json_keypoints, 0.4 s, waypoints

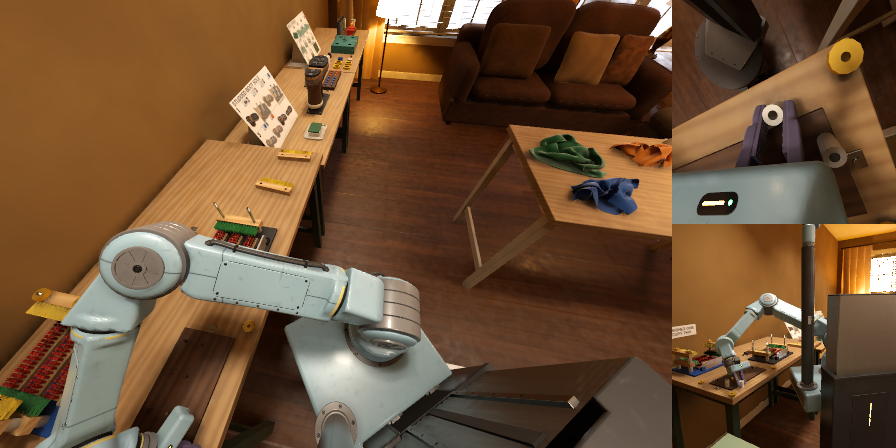R 35 474 823, -44 -33 -84, -59 81 -1, 17. Camera 4 150 1466, 52 -28 -81, -47 -88 0
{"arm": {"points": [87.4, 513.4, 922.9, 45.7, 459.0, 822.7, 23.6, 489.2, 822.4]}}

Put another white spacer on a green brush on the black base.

{"arm": {"points": [96.0, 508.7, 942.9, 49.2, 461.3, 842.6, 37.4, 477.4, 842.5]}}
